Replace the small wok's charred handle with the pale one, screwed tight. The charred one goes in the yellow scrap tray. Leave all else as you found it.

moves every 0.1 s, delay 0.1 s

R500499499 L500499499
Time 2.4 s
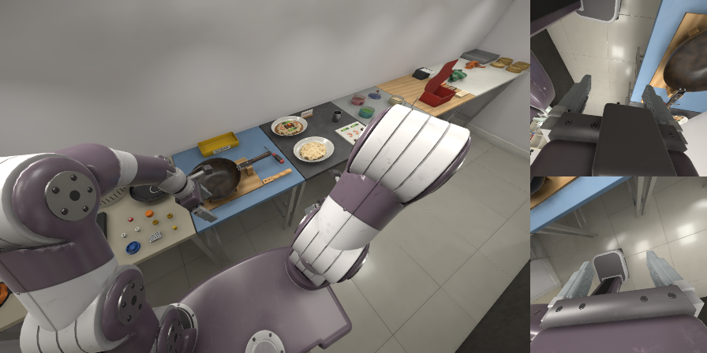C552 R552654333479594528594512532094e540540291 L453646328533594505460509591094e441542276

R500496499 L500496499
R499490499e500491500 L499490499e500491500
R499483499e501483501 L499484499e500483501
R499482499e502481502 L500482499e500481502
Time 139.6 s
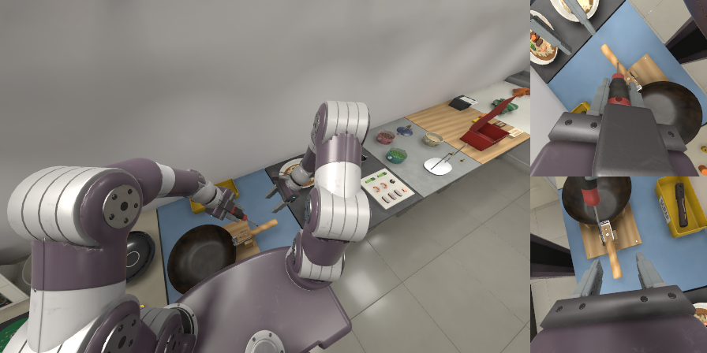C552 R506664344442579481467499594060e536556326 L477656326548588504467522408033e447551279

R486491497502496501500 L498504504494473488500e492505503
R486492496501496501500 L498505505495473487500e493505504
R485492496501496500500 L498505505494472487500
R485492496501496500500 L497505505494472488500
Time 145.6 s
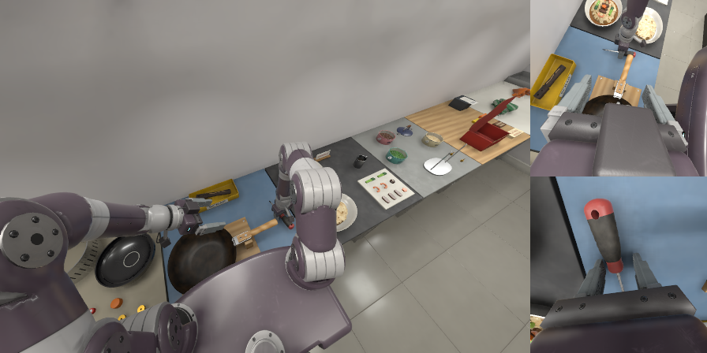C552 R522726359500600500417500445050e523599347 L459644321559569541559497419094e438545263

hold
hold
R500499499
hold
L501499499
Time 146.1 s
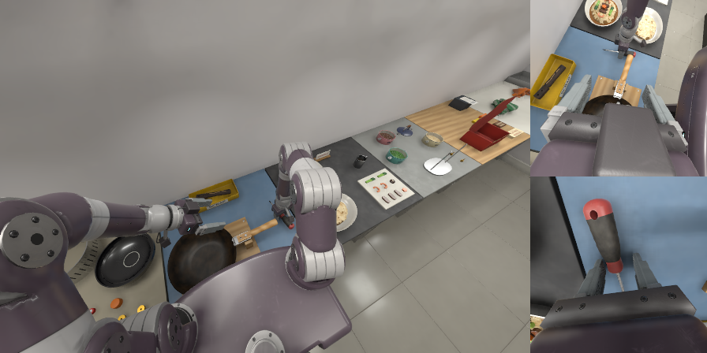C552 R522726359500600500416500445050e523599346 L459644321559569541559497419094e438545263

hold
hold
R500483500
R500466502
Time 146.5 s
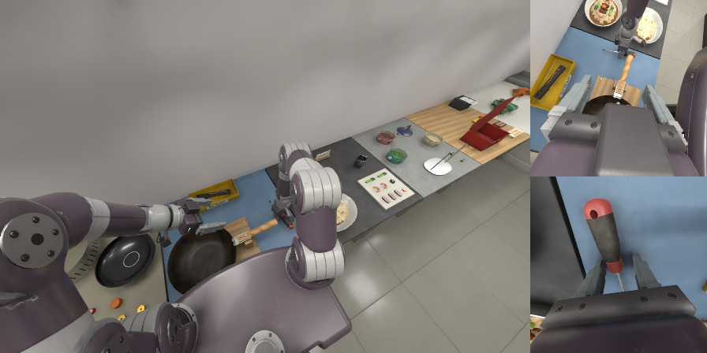C552 R522726359500600500417500445050e523599346 L460644321559569541559497419094e438545263

R501457502
R503455502
R504453503
R504453502
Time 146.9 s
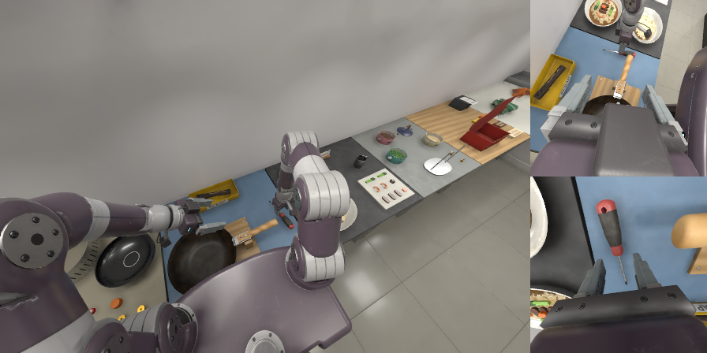C552 R523709361500600501417501445050e524584342 L460644321559569541559497419094e438545263

R504459502
R503469501
R502482500
hold
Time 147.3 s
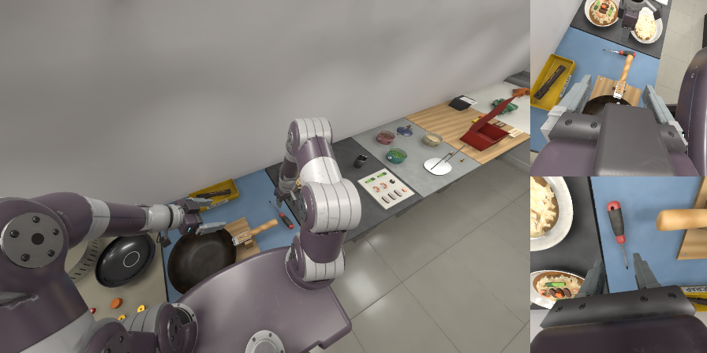C552 R524692362500600501416500445050e526570334 L460644321559569541559497419094e438545263

hold
hold
hold
R500499499
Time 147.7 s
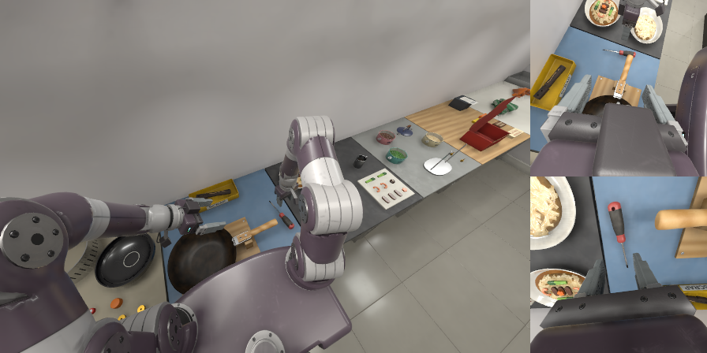C552 R524691362500600500417500445050e527569334 L460644321559569541559497419094e438545263

hold
hold
hold
hold
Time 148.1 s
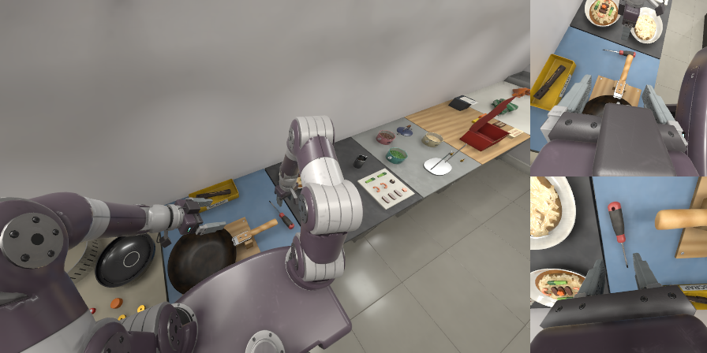C552 R524691362500600500417500445050e526569334 L460644321559569541559497419094e438545263

hold
hold
hold
hold
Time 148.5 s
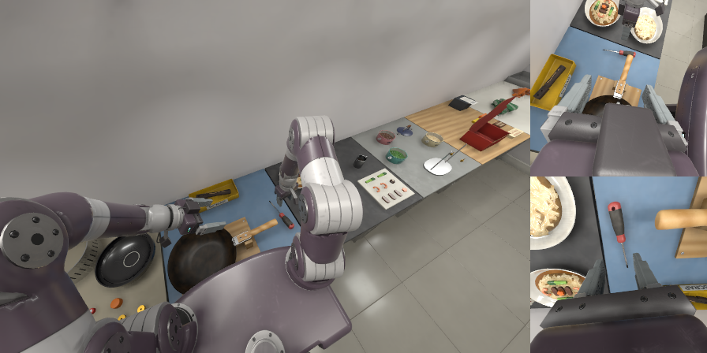C552 R524691362500600500417500445050e526569334 L460644321559569541559497419094e438545263

done
